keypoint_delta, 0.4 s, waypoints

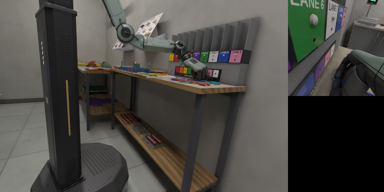R 373 86 892, 37 91 20, 48 0 -88, 0, tips 22 43 128, 25 67 131, 8 53 77, -14 50 69. Base. Camera 934, 2 23 97, 100 -7 0

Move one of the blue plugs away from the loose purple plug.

R498488500498500504502500496t501507497i501492496m500500499r500501499 B500500500
